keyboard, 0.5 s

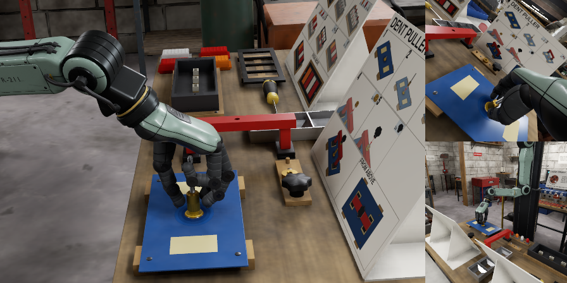R -56 477 908, 0 100 0, 98 0 18, 23, tips 20 35 149, 30 77 150, 8 77 150, -14 49 79. Camera 534, -2 39 92, 100 5 0

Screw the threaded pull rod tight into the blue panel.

> w1 q24 x23 thumb 0 1 -1 index 0 -11 -1 middle 0 -5 0
